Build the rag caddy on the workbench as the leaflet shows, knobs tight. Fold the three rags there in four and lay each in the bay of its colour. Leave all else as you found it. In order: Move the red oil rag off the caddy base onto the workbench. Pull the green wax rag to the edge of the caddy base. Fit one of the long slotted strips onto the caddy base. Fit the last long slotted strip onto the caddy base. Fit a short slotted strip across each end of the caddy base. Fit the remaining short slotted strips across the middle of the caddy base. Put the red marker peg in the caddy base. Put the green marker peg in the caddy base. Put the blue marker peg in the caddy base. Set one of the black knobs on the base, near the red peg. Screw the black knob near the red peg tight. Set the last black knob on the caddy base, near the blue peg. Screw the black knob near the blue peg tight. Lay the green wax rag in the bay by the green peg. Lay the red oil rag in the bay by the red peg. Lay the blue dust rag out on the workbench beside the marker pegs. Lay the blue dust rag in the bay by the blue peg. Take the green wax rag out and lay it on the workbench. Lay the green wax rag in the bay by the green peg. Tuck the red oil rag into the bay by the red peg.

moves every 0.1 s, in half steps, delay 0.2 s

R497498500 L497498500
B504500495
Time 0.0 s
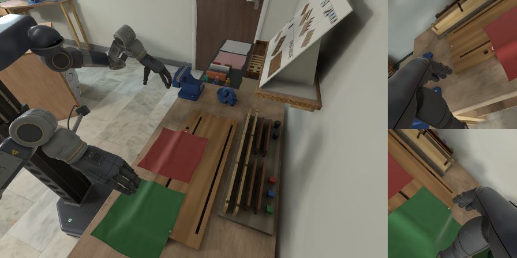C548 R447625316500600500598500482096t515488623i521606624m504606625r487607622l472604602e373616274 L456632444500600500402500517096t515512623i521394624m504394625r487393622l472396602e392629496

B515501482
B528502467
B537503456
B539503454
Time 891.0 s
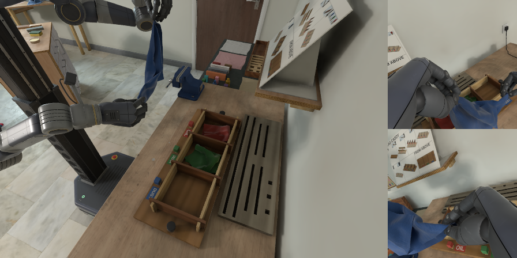C548 R457599371535542584594492466000t515542625i524550625m505548625r487547622l473549610e349622330 L468552420488586450422523558000t516451621i522444625m504445624r488448622l472446609e438581503

R491476492475500504500 L508534521488498513500
R493476493476500503500 L507534519488498513500
R493474493476500503500 L505536518487498515500
R493474493478500504500 L505538518485498514500
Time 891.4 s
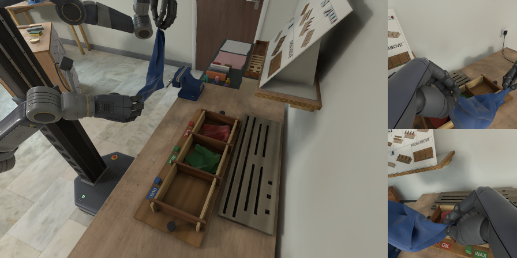C548 R456595369532557575594489468000t515542625i524550625m505549625r487547622l473549610e354616322 L470560424481579442419521555000t516451621i522444625m504445624r488448622l472446609e433591504

R494474495478500504500 L507536517487498512500
R494474495476500503500e525452466 L507536517488498513500e470538500
R494476495475500504500 L507536517487498515500e470536500
R493476496475500504500 L505538515487498515500
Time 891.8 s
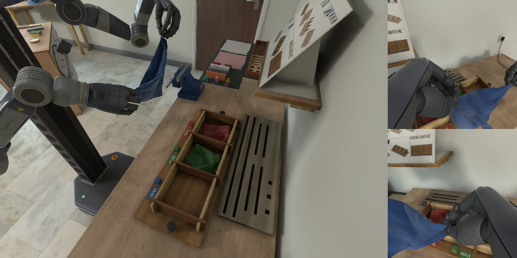C548 R455590367531571564594486470000t514542625i524550625m505549625r487547622l473549610e359606315 L472568428474570434416518552000t516451621i522444625m504445624r488448622l472446609e426601503

R494476498476500503500 L504538514488496513500
R496476496476500503500 L502538510487496512500
R496476499478500504500 L500538506487498512500
R496478499478502504500 L500538503487498512500
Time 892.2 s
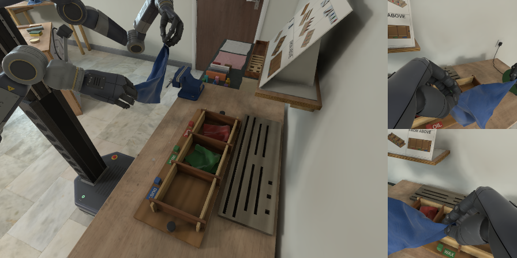C548 R454585365529582549595483473000t514543624i524550625m505549625r487547622l473549610e365596310 L473576431469560426413513548000t516451621i522444625m504445624r488448622l472446609e420610502

R496478502476502503500 L499536501487496512500
R496478502475502501500 L499536499487496512500
R497480503476500503500 L497538495485496511500
R499480504476500503500 L494538492485496511500
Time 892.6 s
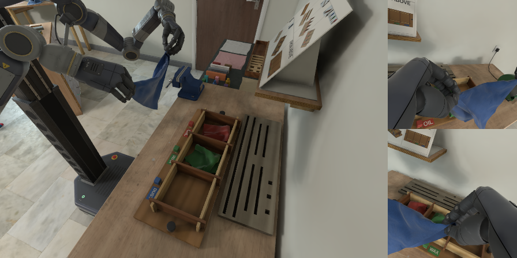C548 R454581364527590533595481475000t514543624i524550625m505549626r487547622l473549610e371585308 L473584431465548420411510545000t516451621i522444625m504445624r488448622l472446609e413617498

R500480506477502501500e528448501 L491538489485496511500
R500480506477502501500 L492538488485496511500
R498482506475502501500e527444505 L492538485488496511500
R499482507475502501500e524436506 L491538484488496511500
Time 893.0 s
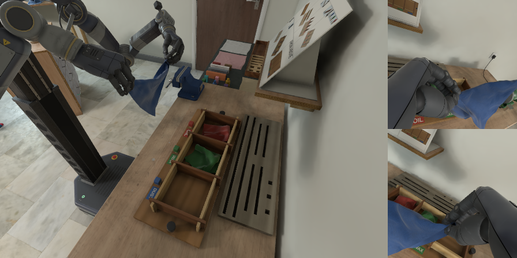C548 R454577365526595516595478477000t514543624i524550625m505549626r487547622l473549610e377575308 L473592429464536414409507541000t516451621i522444625m504445624r488448622l472446609e404624492

R499480507477502501500e523442510 L491538484485496511500
R499482507477502501500e525452514 L492538485485496511500e465520479
R499482507476502503500 L491540484485496511500
R499482507476502503500 L492540485485496511500
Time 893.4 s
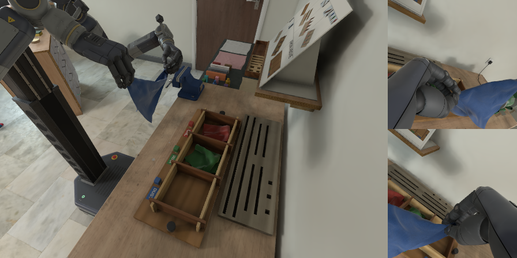C548 R454573365524597498595476480000t514543624i524550625m505549626r487547622l473549610e382562309 L471600425464523409407504538000t516451621i522444625m504445624r488448622l472446609e396629487

R500484506477502501500 L491534486488496508500
R499488504483502501500 L492524491491496508500
R497492503492500500500 L495514493
R497496500497500500500 L497506497499500501500
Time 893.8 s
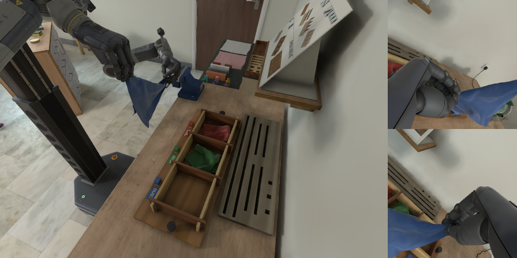C548 R455570366523596483595474483000t514543624i524550625m505549626r487547622l473549610e386556313 L470607422466512407406501535000t516451621i522444625m504445624r488448622l472446609e391632483

hold
hold
hold
hold
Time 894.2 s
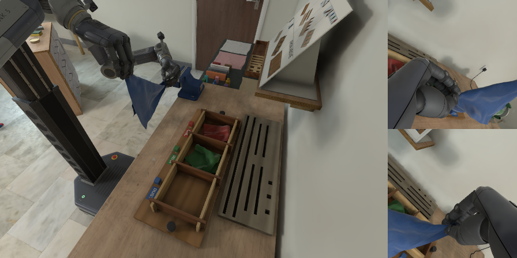C548 R455569366522595479595474483000t514543624i524550625m505549626r487547622l473549610e388554314 L470609421466509406406500534000t516451621i522444625m504445624r488448622l472446609e389632482

hold
Lt501495498i499506498m500501499r500498500l500498501
Lt499511502i500494500m500491501r500491500l498490502
Lt499529504i500483501m500484501r500480501l500481501
Lt500530504i500479501m500481501r500478500l500479500
Lt500524501i499483500m500485500l501487499
Lm500490500r500490499l501490498
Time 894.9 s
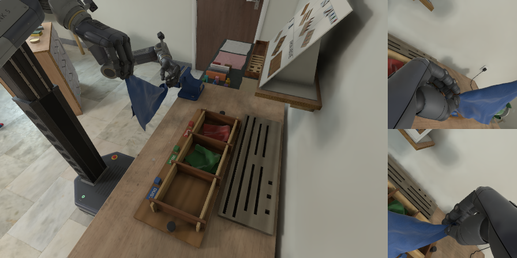C548 R455569366522595479595474483000t514543624i524550625m505549626r487547622l473549610e388554314 L470609421466509406406500534022t515470624i522432626m504433625r487433623l471431611e389632482

hold
hold
hold
hold
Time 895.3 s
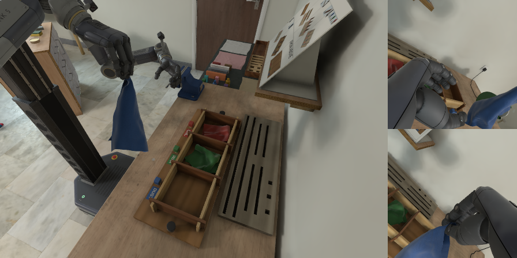C548 R455569366522595479595474483000t514543624i524550625m505549626r487547622l473549610e388554314 L470609421466509406406500534051t515486624i521420625m504420626r487420622l472419609e389632482

hold
hold
hold
hold
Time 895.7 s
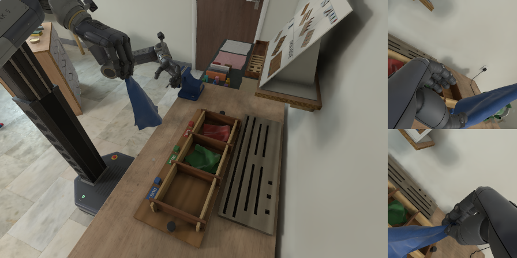C548 R455569366522595479595474483000t514543624i524550625m505549626r487547622l473549610e388554314 L470609421466509406406500534052t515487624i521420625m504420626r487419622l472418609e389632482

hold
hold
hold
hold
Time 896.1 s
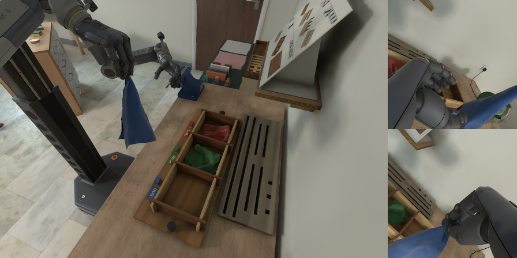C548 R455569366522595479595474483000t514543624i524550625m505549626r487547622l473549610e388554314 L470609421466509406406500534052t515487624i521420625m504420626r487419622l472418609e389632482

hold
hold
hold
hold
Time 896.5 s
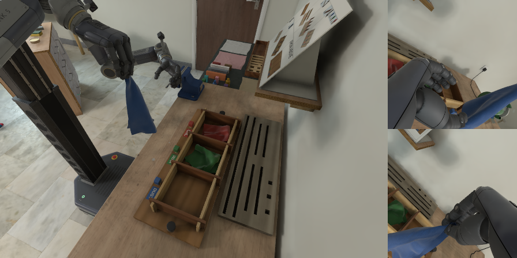C548 R455569366522595479595474483000t514543624i524550625m505549626r487547622l473549610e388554314 L470609421466509406406500534052t515487624i521420625m504420626r487419622l472418609e389632482

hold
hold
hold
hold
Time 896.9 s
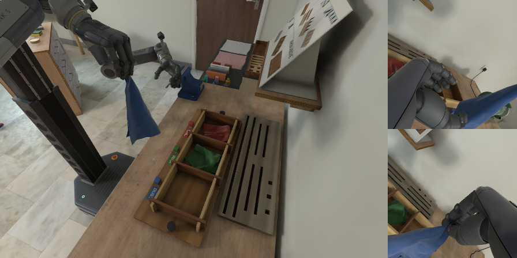C548 R455569366522595479595474483000t514543624i524550625m505549626r487547622l473549610e388554314 L470609421466509406406500534052t515487624i521420625m504420626r487419622l472418609e389632482

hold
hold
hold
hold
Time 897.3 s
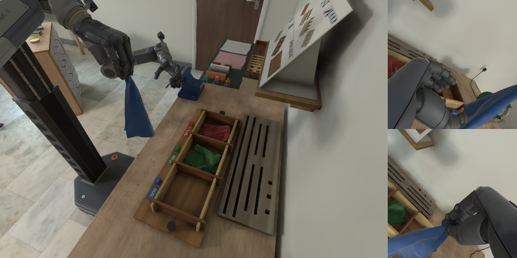C548 R455569366522595479595474483000t514543624i524550625m505549626r487547622l473549610e388554314 L470609421466509406406500534052t515487624i521420625m504420626r487419622l472418609e389632482

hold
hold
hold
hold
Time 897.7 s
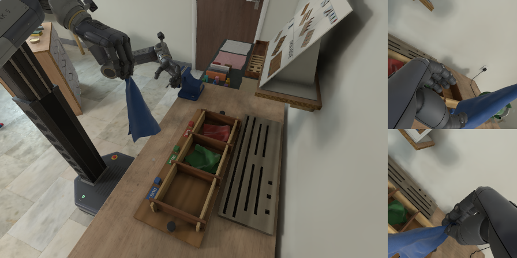C548 R455569366522595479595474483000t514543624i524550625m505549626r487547622l473549610e388554314 L470609421466509406406500534052t515487624i521420625m504420626r487419622l472418609e389632482

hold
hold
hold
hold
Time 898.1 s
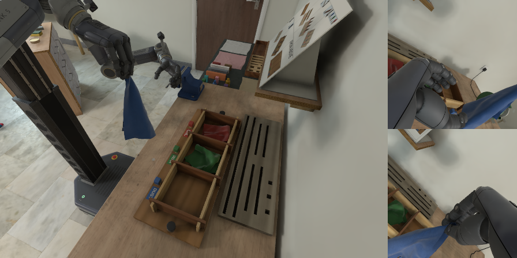C548 R455569366522595479595474483000t514543624i524550625m505549626r487547622l473549610e388554314 L470609421466509406406500534052t515487624i521420625m504420626r487419622l472418609e389632482

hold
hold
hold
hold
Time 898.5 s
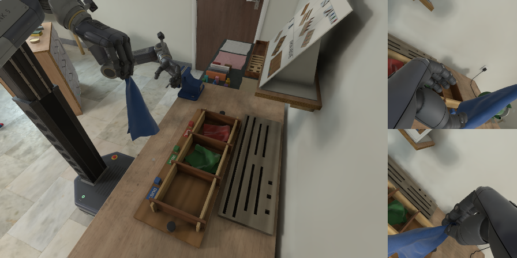C548 R455569366522595479595474483000t514543624i524550625m505549626r487547622l473549610e388554314 L470609421466509406406500534052t515487624i521420625m504420626r487419622l472418609e389632482

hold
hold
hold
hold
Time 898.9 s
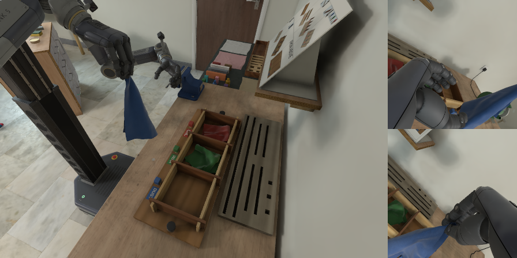C548 R455569366522595479595474483000t514543624i524550625m505549626r487547622l473549610e388554314 L470609421466509406406500534052t515487624i521420625m504420626r487419622l472418609e389632482

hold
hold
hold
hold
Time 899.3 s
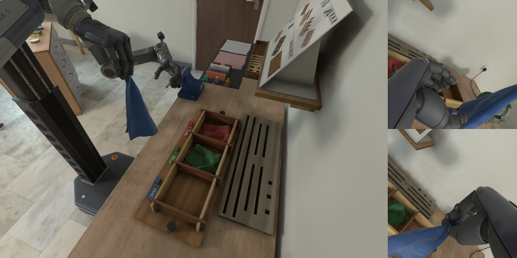C548 R455569366522595479595474483000t514543624i524550625m505549626r487547622l473549610e388554314 L470609421466509406406500534052t515487624i521420625m504420626r487419622l472418609e389632482

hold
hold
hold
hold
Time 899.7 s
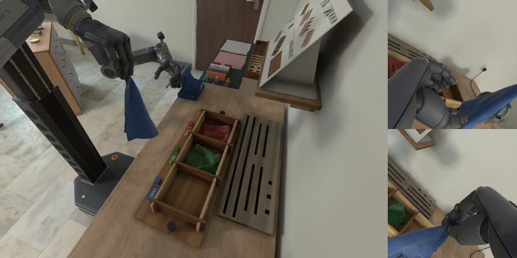C548 R455569366522595479595474483000t514543624i524550625m505549626r487547622l473549610e388554314 L470609421466509406406500534052t515487624i521420625m504420626r487419622l472418609e389632482

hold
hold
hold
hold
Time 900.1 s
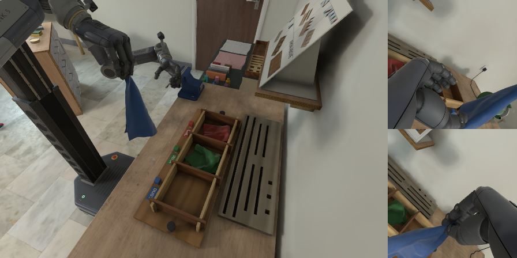C548 R455569366522595479595474483000t514543624i524550625m505549626r487547622l473549610e388554314 L470609421466509406406500534052t515487624i521420625m504420626r487419622l472418609e389632482

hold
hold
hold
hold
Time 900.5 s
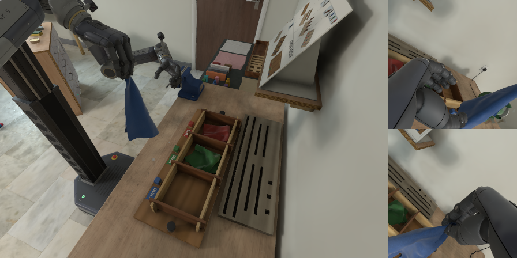C548 R455569366522595479595474483000t514543624i524550625m505549626r487547622l473549610e388554314 L470609421466509406406500534052t515487624i521420625m504420626r487419622l472418609e389632482

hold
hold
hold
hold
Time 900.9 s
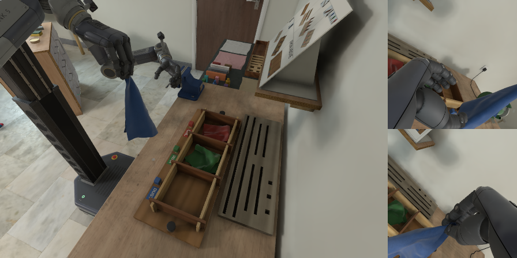C548 R455569366522595479595474483000t514543624i524550625m505549626r487547622l473549610e388554314 L470609421466509406406500534052t515487624i521420625m504420626r487419622l472418609e389632482

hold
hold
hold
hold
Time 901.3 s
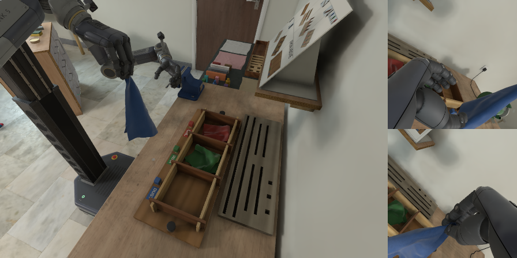C548 R455569366522595479595474483000t514543624i524550625m505549626r487547622l473549610e388554314 L470609421466509406406500534052t515487624i521420625m504420626r487419622l472418609e389632482

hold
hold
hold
R500498503497502497500 L497498500500498500500
R505498507493506496500 L494498500500496500500m500501500
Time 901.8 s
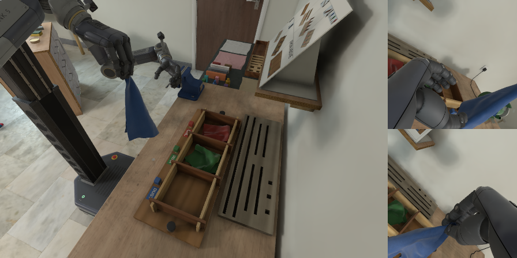C548 R455569366522595479595474483000t514543624i524550625m505549626r487547622l473549610e388554314 L470609421466509406406500534052t515487624i521420625m504420626r487419622l472418609e389632482

R508498509490508494500 L493500502500494500500
R509496511488510492500 L493500502499492499500t500499501
R511496512490510491500 L492500500499490499500
R511496512490512491500 L492500500500492500500i500501500r500501500
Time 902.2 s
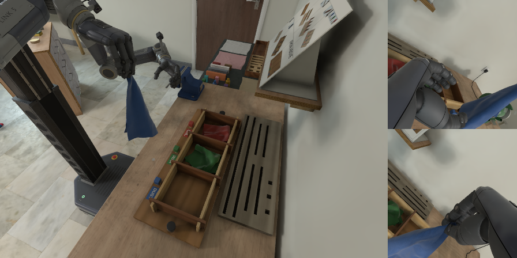C548 R457569367524593472593470481000t514543624i524550625m505549626r487547622l473549610e391551317 L470610421469509405405500531052t515487624i521420625m504420626r487419622l472418609e386633480

R512498511488512492500 L492500500500492500500
R512498511487510491500 L492500500500492500500t500499500m500501500l500501500
R511496512487510491500 L492502500500492500500
R509496511490512491500e519482530 L493500502501492499500
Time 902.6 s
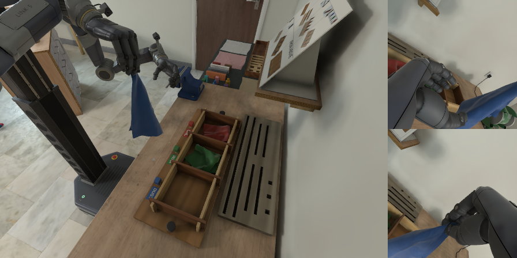C548 R460568369527588462589462476000t514543624i524550625m505549626r487547622l473549610e396548323 L468610421476509403403500524050t515486625i521421625m504420626r487420622l472418609e382634477

R510496509490512491500 L492500500500492500500
R512498511488510492500 L492500500500490500500i500501500r500501500
R511498512487510491500 L493502499500490500500
R509496511487510491500 L493500499500492500500t500499500m500501500
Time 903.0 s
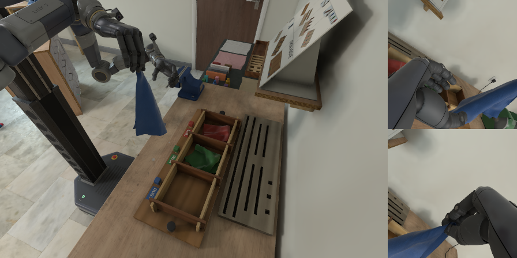C548 R463568371529584454585455472000t514543624i524550626m505549626r487547622l473549610e399545328 L468610421481509402402500519049t515485625i521421625m504421626r487420622l472418609e378635475

R512496511490510491500 L492500500500492500500
R512498511490510491500 L492500500500492500500i500501500l500501500
R512498511488510492500 L492500500501492499500
R512498511487512491500 L492500500501492499500r500501500
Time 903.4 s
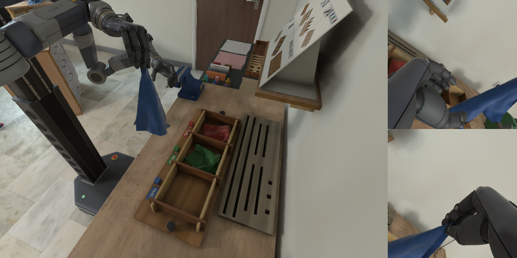C548 R466567373531577444579447470000t514543624i524550625m505549626r487547622l473549610e403544336 L467611421488509401401500512048t515485625i521422625m504422626r487421622l472418609e374635472

R512498511488512489500 L493502499500492500500
R510498509490510491500 L493500499500492500500
R510498509488510492500e511490536 L490500499500492500500
R509498511488510492500e509484541 L490500499500492500500t500499500l501501500
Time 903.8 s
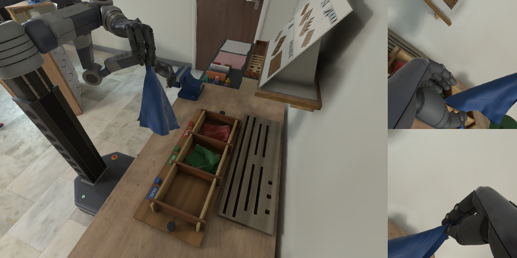C548 R470566375530568434572438469000t515543624i524550626m505549626r487547622l473549610e407544345 L466611422495510401400500505047t515485625i521422625m504422626r488422622l472419609e368635468

R511498512490510491500e507480544 L493500499500492500500
R512498511490510491500e505478545 L493502499500492500500t500498500i500501500m500501500r500501500l500501500
R512496511487510491500e504480547 L492500500500492500500t499499500
R512496511487510491500e504484549 L492500500501490499500t499498500
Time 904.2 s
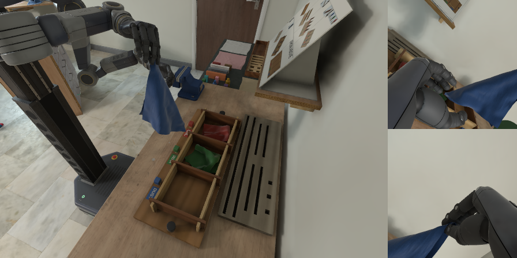C548 R473566377529560426565431469000t515543624i524550626m505549626r487547622l473549610e409539355 L465612422501510400400500499046t516484625i521422625m504422626r488422622l473420609e364634464

R513496509490510491500e504490549 L493502499501490499500t500500499
R512496508490510491500e504496547 L491500498500492500500
R510498509488512492500e503502548 L491500498501492501500
R510498509490510491500e504508547 L493500499500492500500
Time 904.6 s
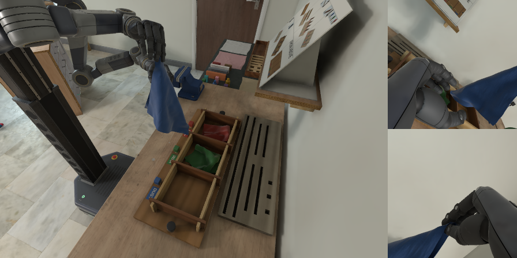C548 R476565379527552419559425471000t515543624i524550626m505549626r487547622l473549610e410537363 L464612422508510401400500492044t515482625i521423625m504423625r488423622l472421609e360633462

R509498508491508492500e502510534 L493500499500494500500
R504498504494504495500e503508524 L493500499500496500500
R499498501497502497500
hold
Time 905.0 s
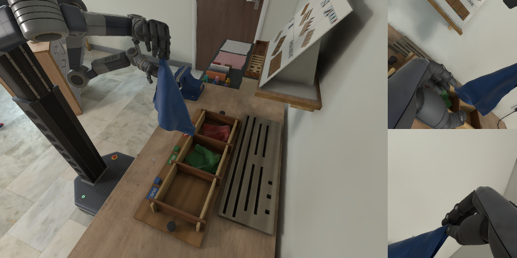C548 R479565381523543413551419473000t515543624i524550626m505549625r487547622l473549610e410538373 L463612422513511401401500486045t515483624i521423625m504423625r488423622l472421609e356632459

hold
hold
hold
hold
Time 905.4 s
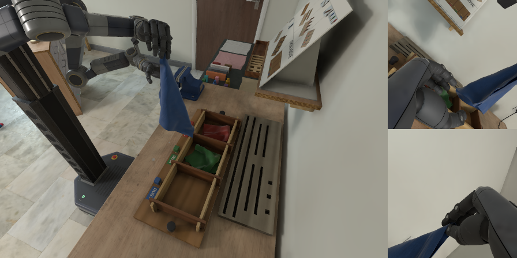C548 R479565381523542412551418473000t515543624i524550626m505549625r487547622l473549610e410538374 L463612422514510402401500486045t515483624i521423625m504423625r488423622l472421609e356632458

R497498497
R498500496
hold
hold
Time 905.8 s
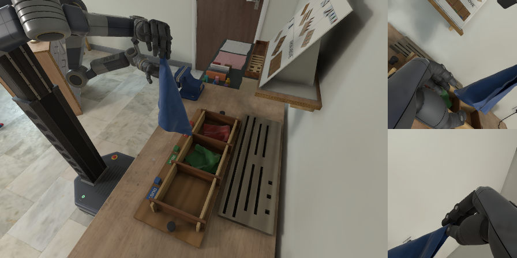C548 R479565381523542412551418473000t515543624i524550626m505549625r487547622l473549610e410538373 L463612422514510401401500486045t515483624i521423625m504423625r488423622l472421609e356632458

R496498499
hold
hold
hold
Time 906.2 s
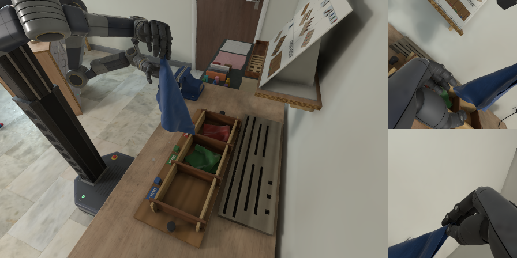C548 R479565381523542412551418473000t515543624i524550626m505549625r487547622l473549610e410538373 L463612422514510401401500486045t515483624i521423625m504423625r488423622l472421609e356632458

hold
hold
hold
hold
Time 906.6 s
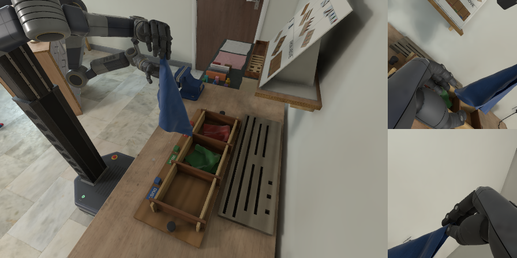C548 R479565381523542412551418473000t515543624i524550626m505549625r487547622l473549610e410538373 L463612422514510401401500486045t515483624i521423625m504423625r488423622l472421609e356632458

hold
hold
hold
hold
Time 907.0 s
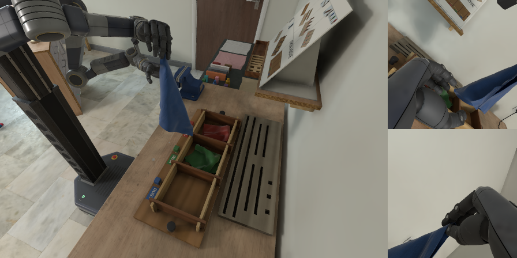C548 R479565381523542412551418473000t515543624i524550626m505549625r487547622l473549610e410538373 L463612422514510401401500486045t515483624i521423625m504423625r488423622l472421609e356632458

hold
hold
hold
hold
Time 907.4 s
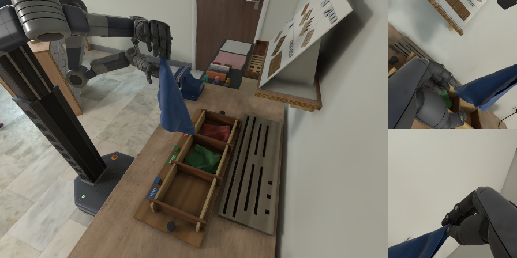C548 R479565381523542412551418473000t515543624i524550626m505549625r487547622l473549610e410538373 L463612422514510401401500486045t515483624i521423625m504423625r488423622l472421609e356632458

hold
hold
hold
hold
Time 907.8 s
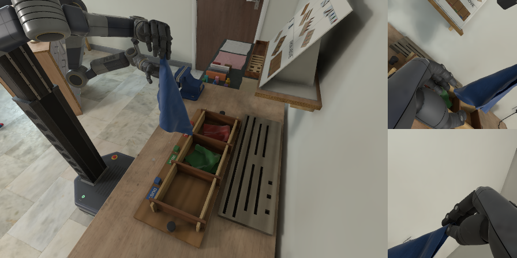C548 R479565381523542412551418473000t515543624i524550626m505549625r487547622l473549610e410538373 L463612422514510401401500486045t515483624i521423625m504423625r488423622l472421609e356632458

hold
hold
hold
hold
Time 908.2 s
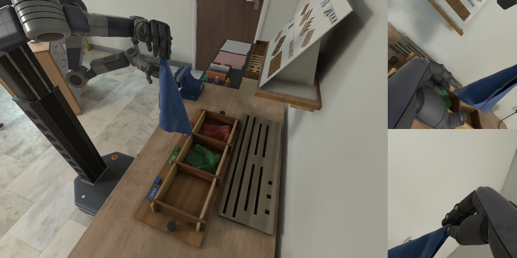C548 R479565381523542412551418473000t515543624i524550626m505549625r487547622l473549610e410538373 L463612422514510401401500486045t515483624i521423625m504423625r488423622l472421609e356632458

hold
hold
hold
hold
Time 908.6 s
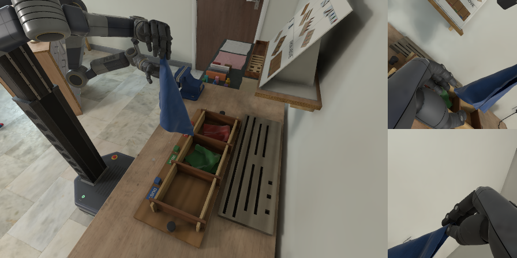C548 R479565381523542412551418473000t515543624i524550626m505549625r487547622l473549610e410538373 L463612422514510401401500486045t515483624i521423625m504423625r488423622l472421609e356632458

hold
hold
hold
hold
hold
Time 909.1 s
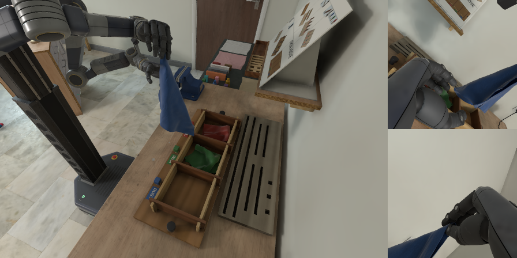C548 R479565381523542412551418473000t515543624i524550626m505549625r487547622l473549610e410538373 L463612422514510401401500486045t515483624i521423625m504423625r488423622l472421609e356632458

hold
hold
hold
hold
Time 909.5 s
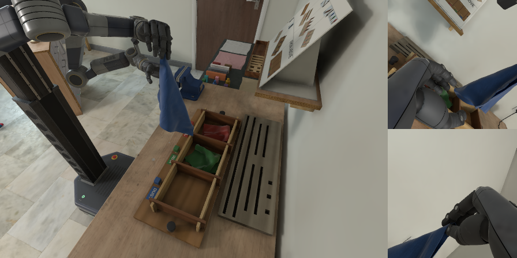C548 R479565381523542412551418473000t515543624i524550626m505549625r487547622l473549610e410538373 L463612422514510401401500486045t515483624i521423625m504423625r488423622l472421609e356632458

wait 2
L498500493500498500500r500501500l500501500
L498500485499494499500t500496500i500503500m500502500r500502500l500502500
L496502478499492499500t500499501i500502500
L496504472499490499500t500495500i500503500
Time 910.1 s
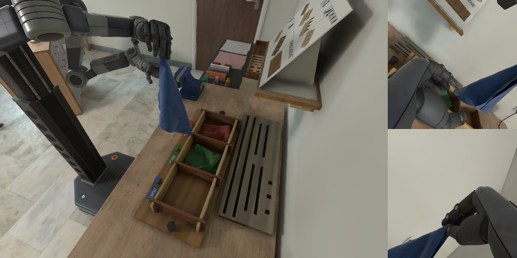C548 R479565381523542412551418473000t515543624i524550626m505549625r487547622l473549610e410538373 L463613421515510402401500485045t515483624i521423625m504423625r488423622l472421609e355631458

L495504469496490499500t500501500i500501500
L497504470496488499500t499500500m500501500r500501500l500501500e479490484
L497504470497488500500t500501500
L497504470497490500500i500501500r500502500l500502500
